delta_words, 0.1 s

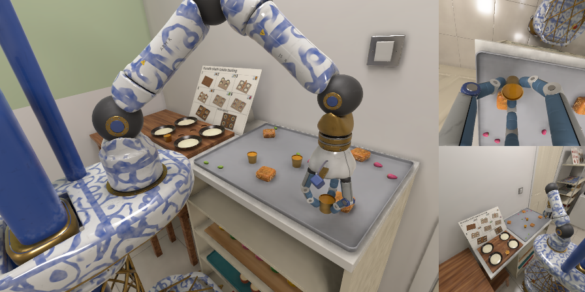R 208 391 424, 1 100 0, -37 0 93, 28, tips 0 -21 147, 20 12 146, -20 11 146. Base. Camera 460, -5 46 89, 99 11 0

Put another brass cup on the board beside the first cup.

R left 37 up 14 away 50 tipaway 0 close 15t500506497i494496497m506497497 B500500500
